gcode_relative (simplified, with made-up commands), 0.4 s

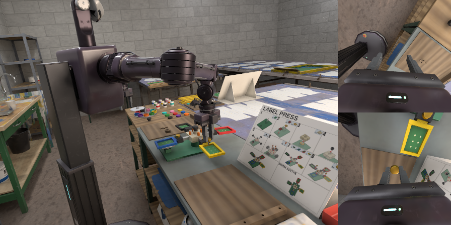R 334 -418 179, -1 0 -100, 99 -12 -1, 24. L 356 287 212, 0 0 -100, 100 5 0, 70. Base. Camera -350 -961 575, 63 72 -29, 73 -67 -9

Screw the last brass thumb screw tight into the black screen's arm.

T1 G91 G1 X28.0 Y43.2 Z5.7 A0.1 B-0.1 C4.9 S14.5
T2 G91 G1 X-0.3 Y0.3 Z0.0 A0.0 B0.0 C0.0 S70.3
